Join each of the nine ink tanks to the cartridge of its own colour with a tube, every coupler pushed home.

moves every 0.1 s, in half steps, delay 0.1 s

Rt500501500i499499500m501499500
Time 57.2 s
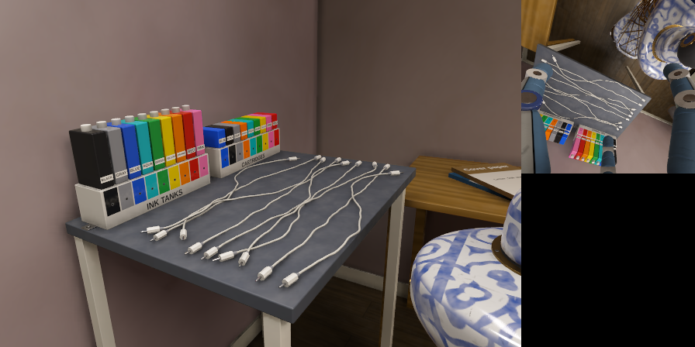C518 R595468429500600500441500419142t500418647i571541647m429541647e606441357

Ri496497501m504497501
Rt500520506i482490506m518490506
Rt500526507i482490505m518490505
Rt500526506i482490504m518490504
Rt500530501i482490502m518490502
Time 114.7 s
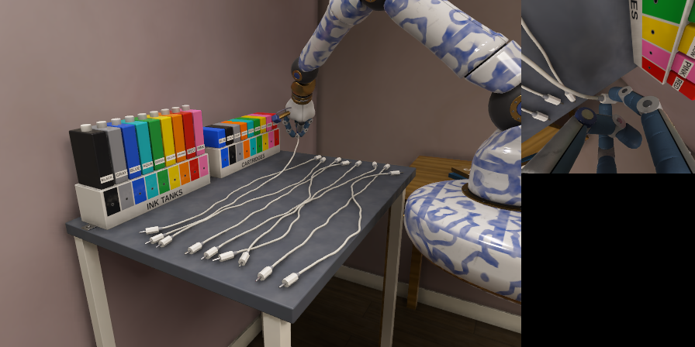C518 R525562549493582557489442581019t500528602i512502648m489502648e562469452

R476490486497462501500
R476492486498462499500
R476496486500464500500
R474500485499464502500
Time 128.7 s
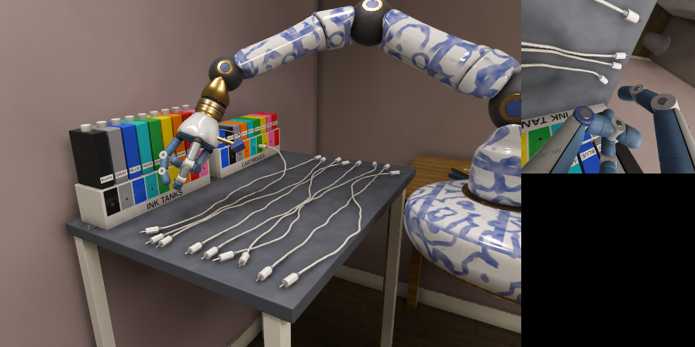C518 R453562428461582459444443440034t500529602i520512646m480512647e555489464

R471528445499486502500
R484520470500494500500
hold
hold
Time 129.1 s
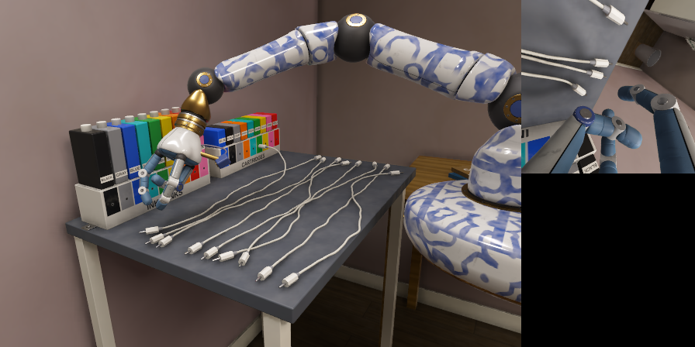C518 R449566420464582456448443436034t500529602i520512646m480512647e549494460

hold
R490520494
R478544485499502502500
R475562481
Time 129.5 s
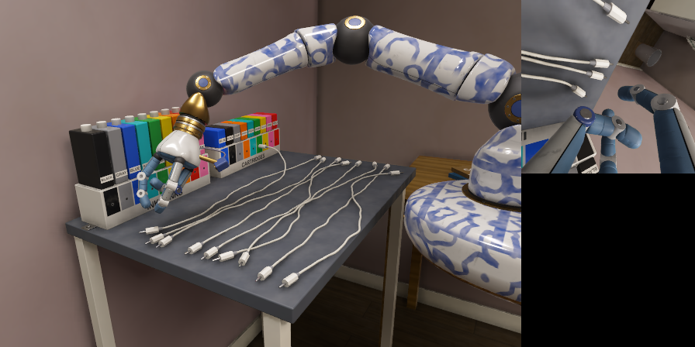C518 R447571418464582456448443437034t500529602i520512646m480512647e547498459

R480566485502502501500
R486556492502502501500
R495540496
R507520503
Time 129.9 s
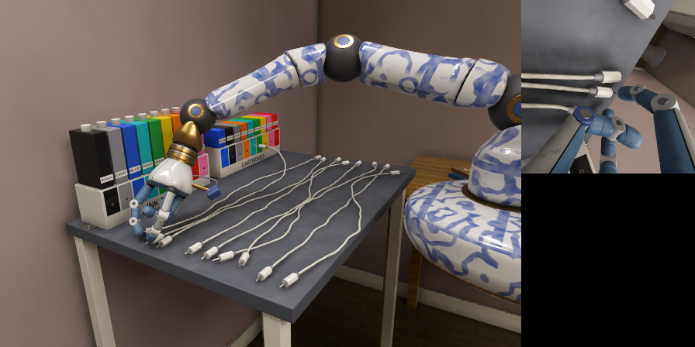C518 R443582416463582457448443437034t500529602i520512646m480512647e543505457

R517506507
R517500511
R514498512
R513496510
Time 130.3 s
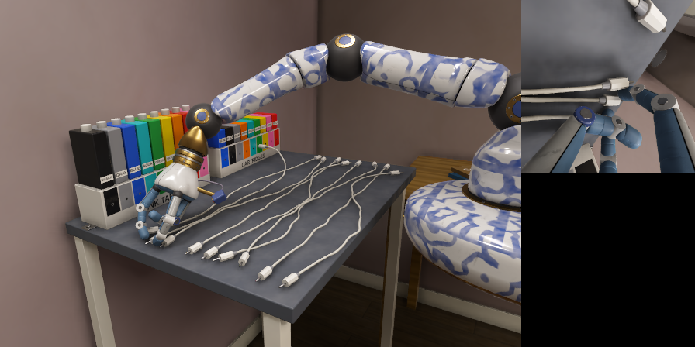C518 R446584418463582457448443437034t500529602i520512646m480512647e544504459

R511494505
hold
hold
hold
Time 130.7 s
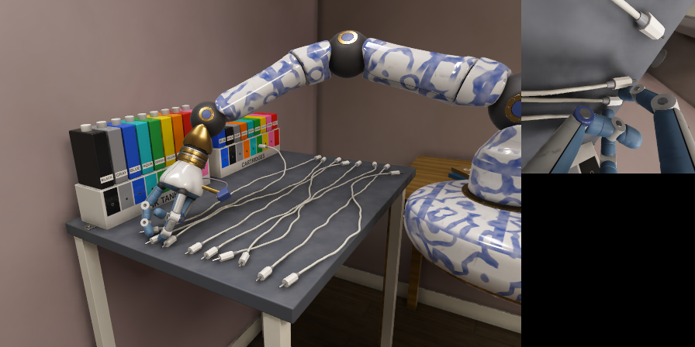C518 R448583419463582457448443437034t500529602i520512646m480512647e546502460

hold
hold
Ri493496500m507496500
Ri493496501m508495500
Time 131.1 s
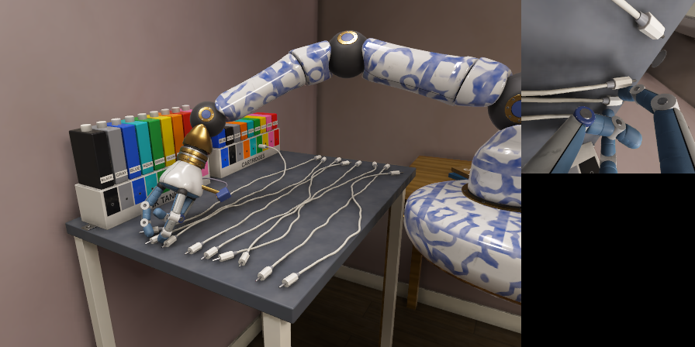C518 R448583419463582457448443437032t500529602i519511646m481511647e546502460

Ri492495500m509495499
Ri490494498m510494497
Ri489494497m510494497
Ri489494496m511494496
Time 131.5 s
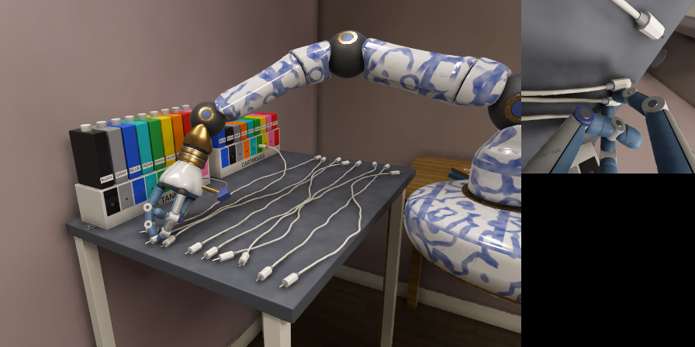C518 R448583419463582457448443437021t500529602i512506647m488505647e546502460

Ri487494495m512495496
Ri488495495m513496495
hold
Rt500499498
Rm513497494
hold
R502500501500502500500
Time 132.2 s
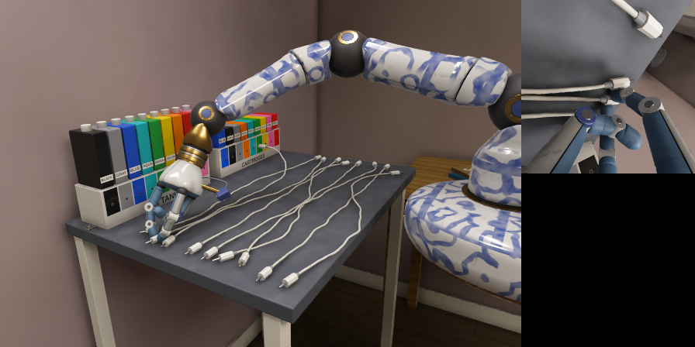C518 R448582419463582457448443437019t500528601i512505648m489504648e546502460

R501480503500508500500
R503458503500516500500
R502446505500528500500
R503448510500536500500
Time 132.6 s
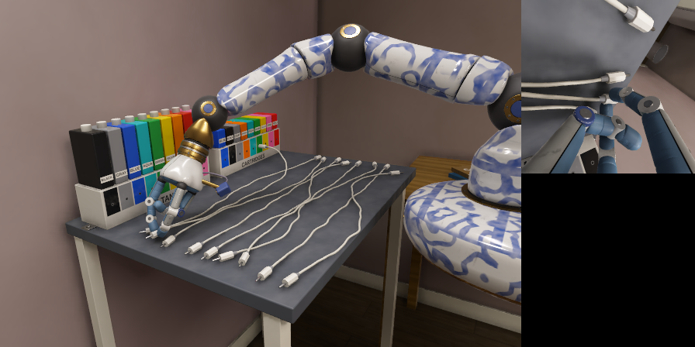C518 R448577419459582460443442442018t500528600i512503648m489503648e549494459

R503452514500538500500
R505456519500538500500e521436474
R506460526500540500500
R506466533501540498500
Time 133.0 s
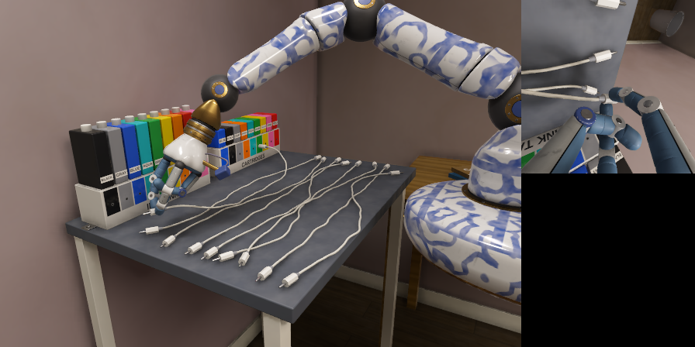C518 R449567423449582473429442460018t500527601i512503648m489503648e553479453

R506472537501538498500
R507480540500538500500
R506486544500540500500
R506488544500540500500
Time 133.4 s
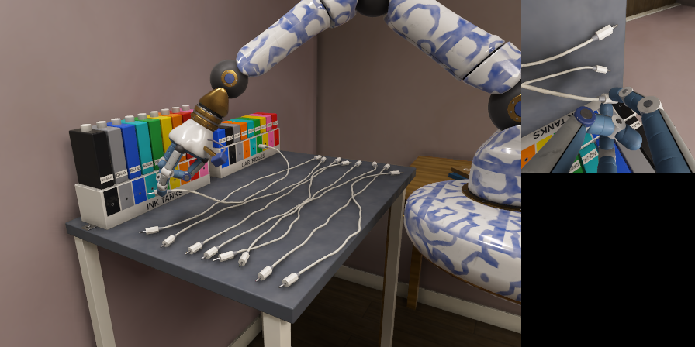C518 R450562432443582488420442483018t500528600i512503648m489503648e556470445

R506492544501538498500
R507496546501538498500
R507500546500540500500
R505500545502540501500
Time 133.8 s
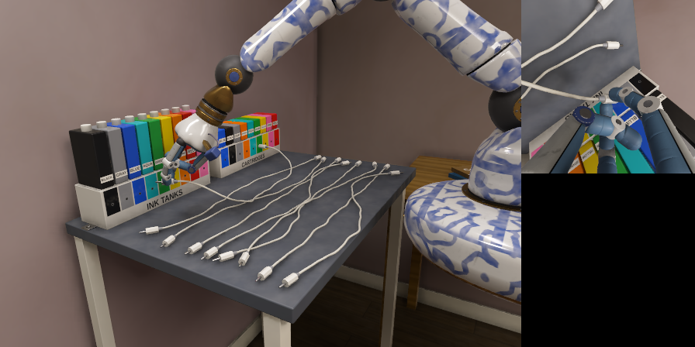C518 R451560442443582504418443506018t500527601i512503648m489503648e556466435

R501506546503540499500
R499512545501540498500
R496520542500540500500
R492528536502538501500
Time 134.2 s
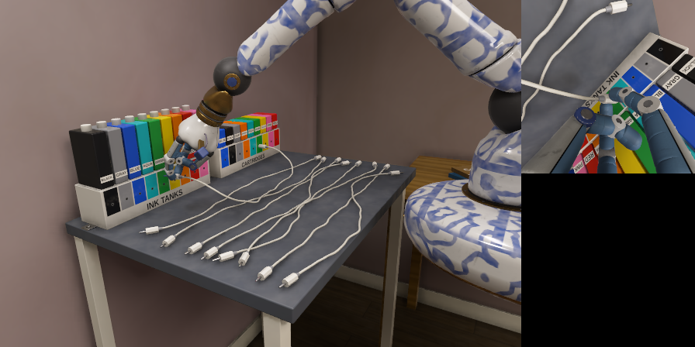C518 R451562452447582520424443530018t500528600i512503648m489503648e552468426

R486538529503530499500
R481544525503520499500
R488530514502510501500
R496510505
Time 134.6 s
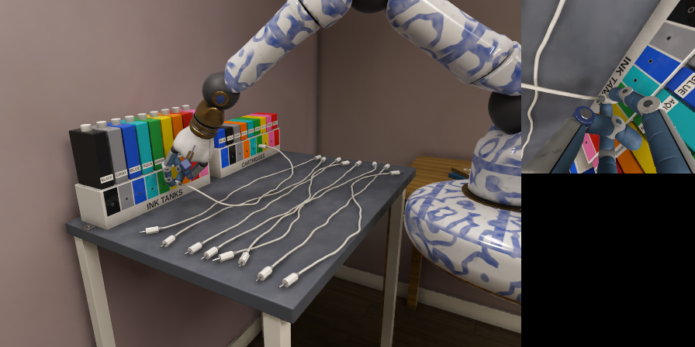C518 R448570459452582531431443544018t500528600i512503648m489503648e545476421

hold
R502500501500500500500
R500500500
hold
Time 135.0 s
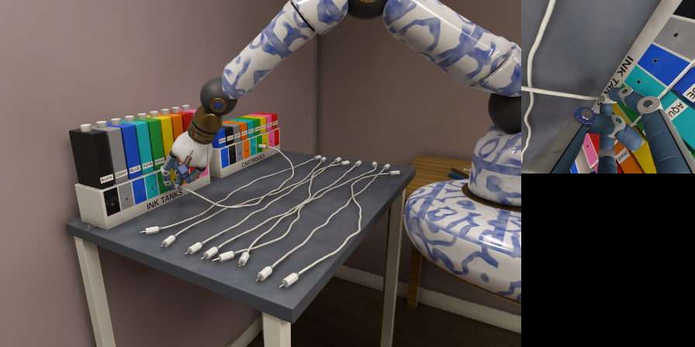C518 R448570459452582531431442544017t500527601i512503648m490503647e545476421

hold
R497500503500502500500
R493500506501504503500
R490498509
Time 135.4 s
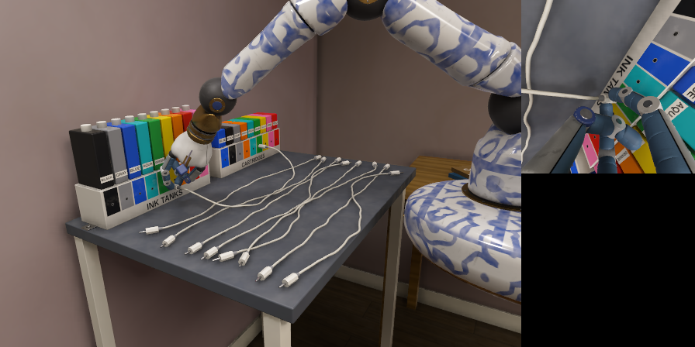C518 R448570459452582532432442545017t500528600i512503648m490503647e545476421

R490498509
R490500509
R490500504
hold
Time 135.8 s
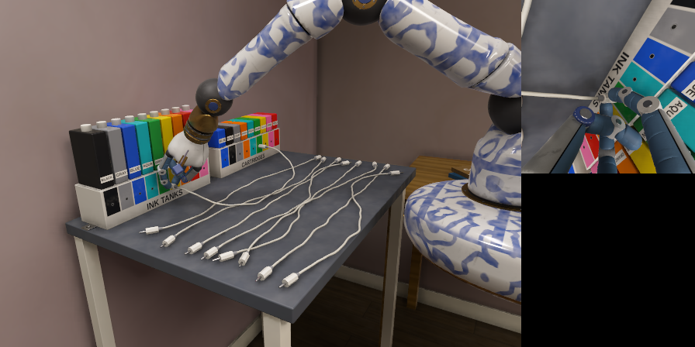C518 R445570461451581533433441545017t500527601i511502648m490502647e543478421

R497500501
R499500502
hold
hold
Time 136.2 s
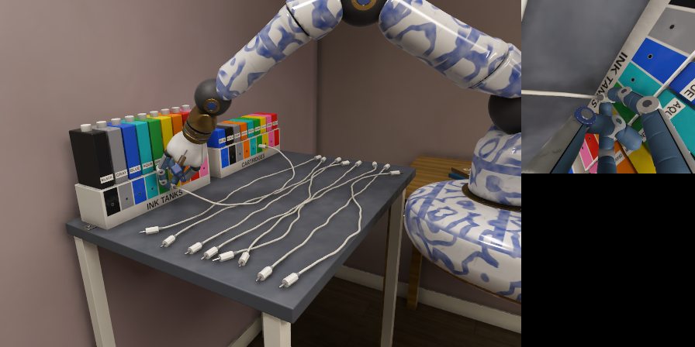C518 R445570461451581533433441545016t500528600i511501648m490502647e543478421

R496500505
R493500506
R493500506t500501501
R494500504t500501502
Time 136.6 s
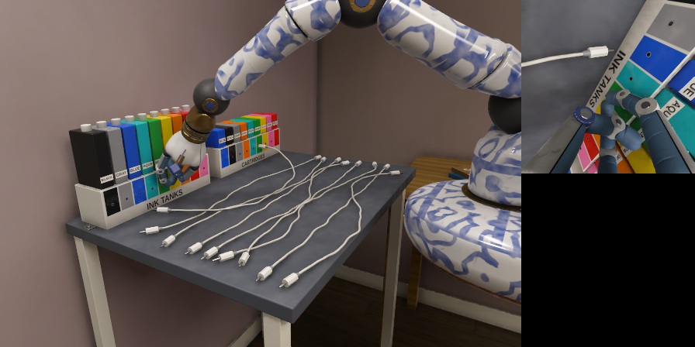C518 R444570462451581533433441545011t500528600i507501646m495502645e543479422

hold
hold
Rt500499498
hold
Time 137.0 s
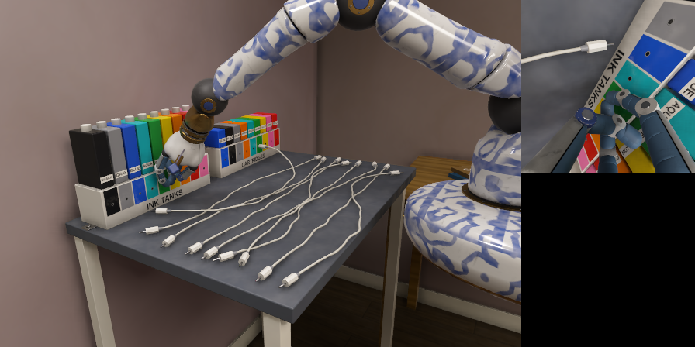C518 R443570462451581533433441545011t500528602i507501646m495502645e542480423

Ri506506500m492506501
Rm493505500
Ri506506500m493505500
Ri509506501m490506501
Rt500501501i508505501
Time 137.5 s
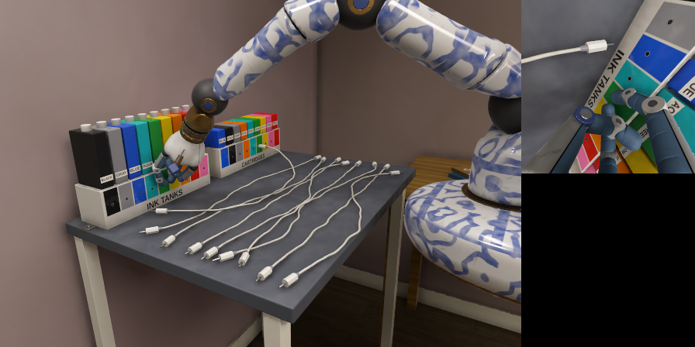C518 R443570462451581533433441545020t500528600i512507646m489506645e542480423

Rt500501502
hold
hold
hold
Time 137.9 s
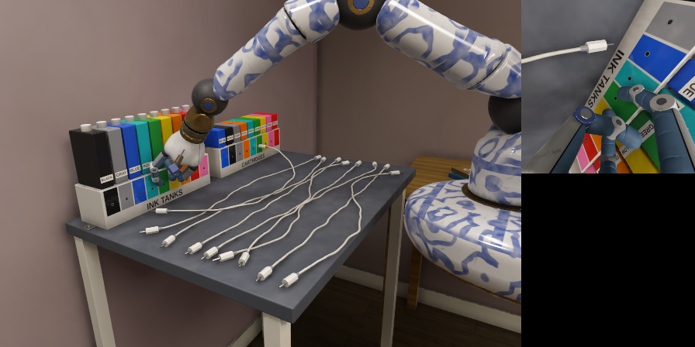C518 R443570462451581533433441545033t500529602i520512647m481511646e542480423

hold
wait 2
R511486494501490503500
R521470485504480506500
R524462479505474509500
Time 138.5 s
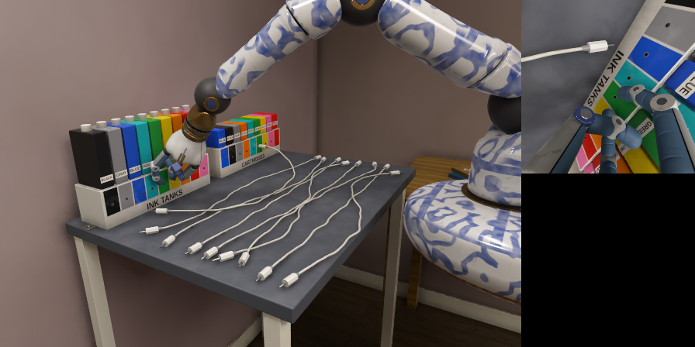C518 R445567460447579530431439539033t500529602i520512647m481511646e545475423

R517466475505470509500
R503472473504468510500
R491478470503468510500
R482492469503468510500
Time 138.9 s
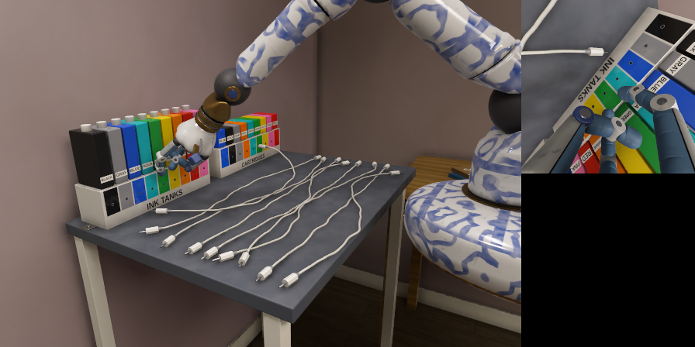C518 R447561455437575521429434523033t500529602i520512647m481511646e551469426

R479510472503468510500
R483530482500470511500
R490538492500474511500
R496526498500484506500
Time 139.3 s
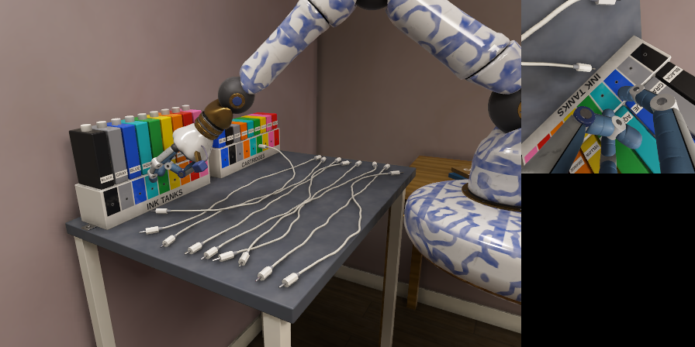C518 R443565450429570508430429506033t500529602i520512647m481511646e552471435

hold
hold
R502500501
Rt500496511
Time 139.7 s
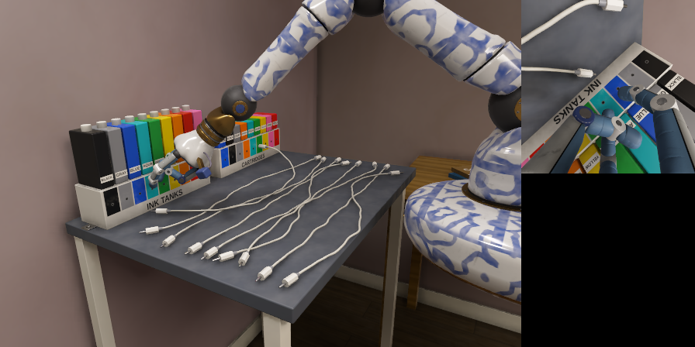C518 R442567450427569504431427503033t500528602i520512647m481511646e551474440

Rt500485526
Rt500484525
Rt500487517
Rt500493508
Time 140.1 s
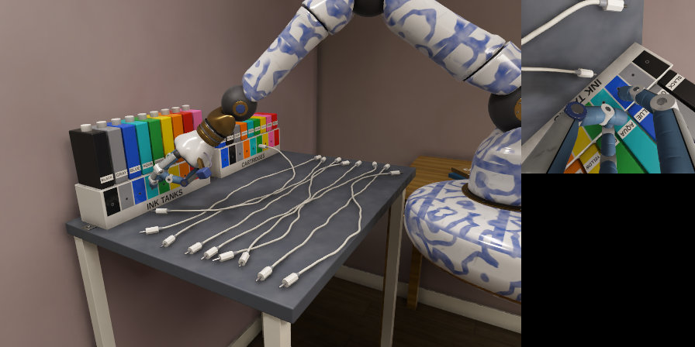C518 R442567450427569504431427503024t500514628i520512647m481511646e551474441

Rt500496505
Rt500499501
Rt500502497
Rt500501497
Rt500501497
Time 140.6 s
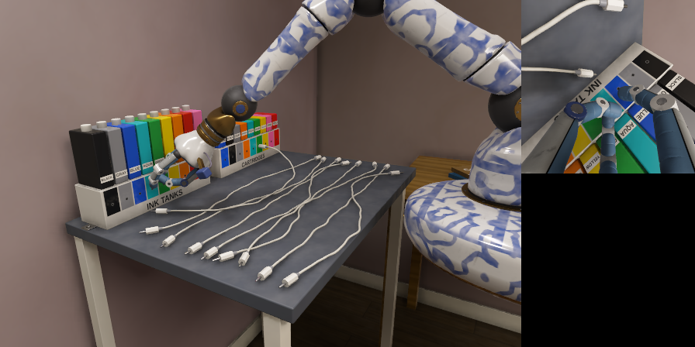C518 R442567450427569504431427503021t500511630i520512647m481511646e551474441

Rt500501497
Rt500501497
hold
R500504500
R500522500
R500544500
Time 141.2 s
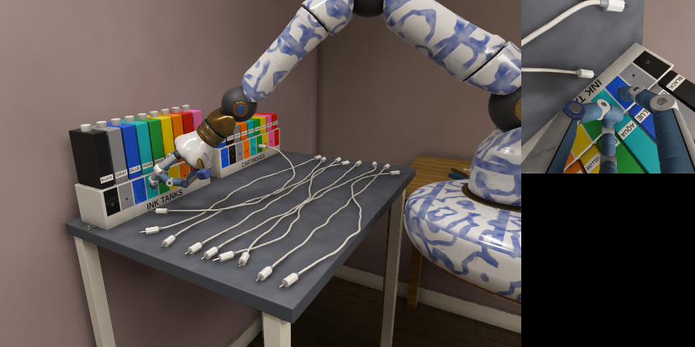C518 R442568450427569504432427503022t500512627i520512647m481511646e551474440

R502560501500502500500t500500501
R503564499
R501554498t500500501
R500538500t500499502
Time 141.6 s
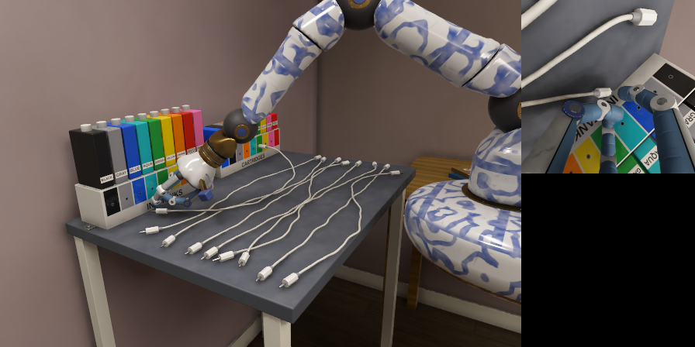C518 R443580449427569505431427504022t500512628i520512647m481511646e546479438

R500518500t500500501
Rt500500498
hold
R500504500t500499498
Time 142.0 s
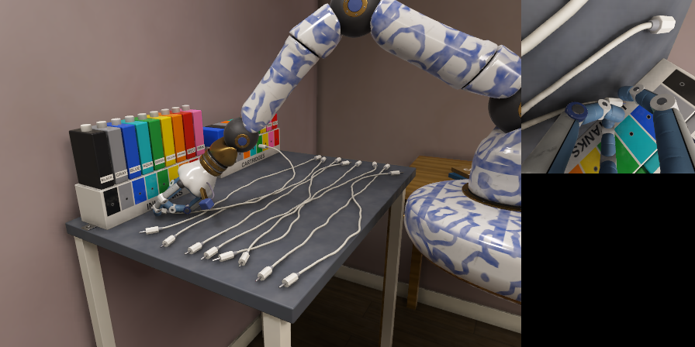C518 R443583450427569505431427504023t500513627i520512647m481511646e544482438

hold
Ri492495500m507496501
hold
Ri491495499m509495499
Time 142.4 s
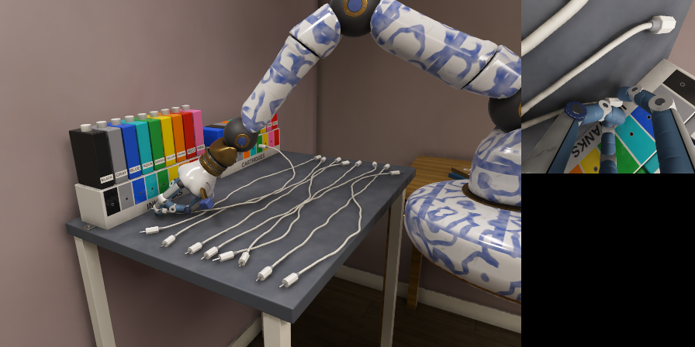C518 R443583450428569505431428504019t500514624i516510647m483510647e544482438

Rt500498502i490494497m511494497
Ri489494497m511493496
Ri489494496m512493495
Rt500499502i488494495m512494495
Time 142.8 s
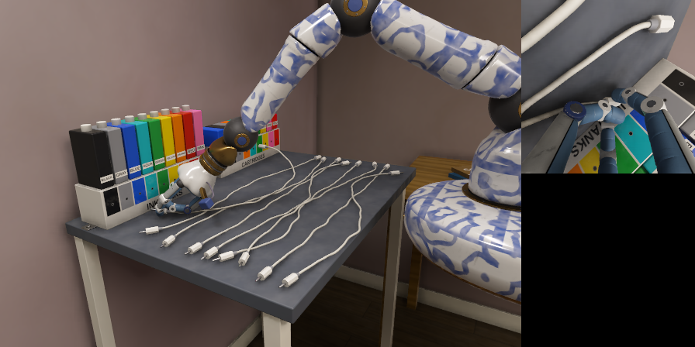C518 R442583449427569505432427504011t500513626i512506648m488506648e544482438

Rt500499502i488495495
Rt500499502
Rt500499502
hold
hold
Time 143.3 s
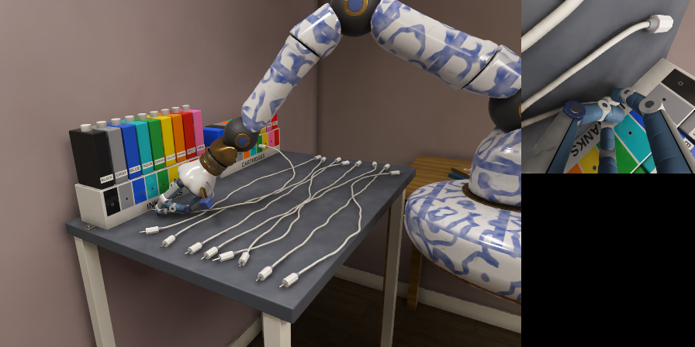C518 R442583449427568505432427504010t500513628i512505648m488506648e544482438

hold
Rt500508491
Rt500513487
Rt500512487
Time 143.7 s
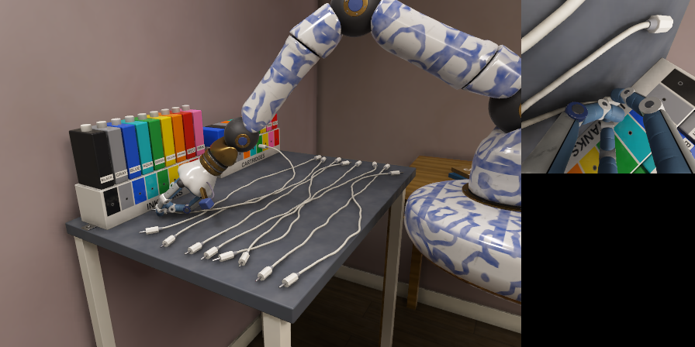C518 R442583449427568505432427504013t500517623i512506648m487506648e544482438

Rt500507491
Rt500503494
Rt500501495
Rt500501496
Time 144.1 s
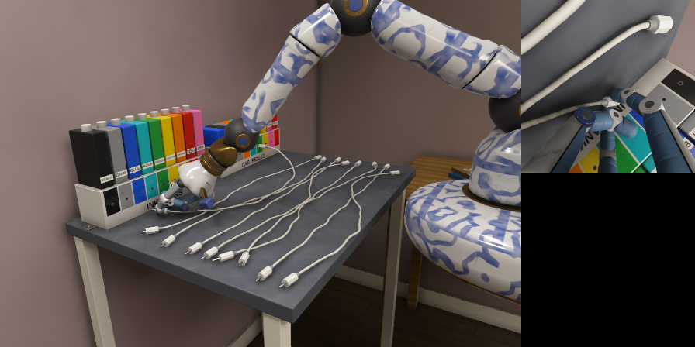C518 R442583449427568505432427504020t500527611i512506648m487506648e544482438

hold
hold
R500482500500508496500
R502454501499516493500
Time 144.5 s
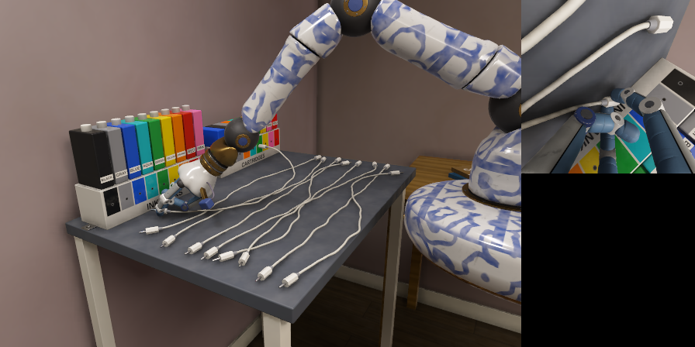C518 R443582450428569506431428505019t500528608i512504648m488504648e544481436

R502428501499524491500t500500495m512497495
R507420505498532488500i489499495
R514422508497536486500m512499495
R524432516495536485500
